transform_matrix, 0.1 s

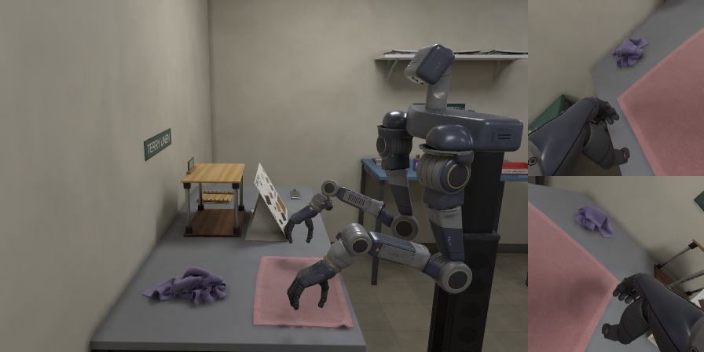R 413 -233 886, 3 0 -100, 100 6 3, 53, tips 15 13 125, 21 81 126, 4 80 125, -12 81 122, -27 82 109. L 419 212 886, 3 0 -100, -100 8 -3, 53, tips 15 -13 124, 21 -81 125, 4 -80 125, -13 -81 121, -27 -82 109. Base. Camera 532 1223 1508, 1 -97 -24, -100 -1 0
right matrix: -0.062 0.998 0.032 0.413 0.998 0.063 -0.001 -0.233 -0.003 0.032 -0.999 0.886; gripper: 0.053; thumb: 0.015 0.013 0.125; index: 0.021 0.081 0.126; middle: 0.004 0.080 0.125; ring: -0.012 0.081 0.122; little: -0.027 0.082 0.109
left matrix: -0.083 -0.996 0.030 0.419 -0.997 0.083 -0.001 0.212 -0.002 -0.030 -1.000 0.886; gripper: 0.053; thumb: 0.015 -0.013 0.124; index: 0.021 -0.081 0.125; middle: 0.004 -0.080 0.125; ring: -0.013 -0.081 0.121; little: -0.027 -0.082 0.109
base: 0.000 0.000 0.000

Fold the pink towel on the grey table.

right matrix: -0.045 0.999 0.031 0.416 0.999 0.045 -0.002 -0.225 -0.003 0.031 -1.000 0.866; gripper: 0.052; thumb: 0.015 0.012 0.125; ring: -0.012 0.080 0.122
left matrix: -0.092 -0.995 0.037 0.426 -0.996 0.092 -0.002 0.195 -0.001 -0.037 -0.999 0.866; ring: -0.012 -0.080 0.122; little: -0.028 -0.082 0.110
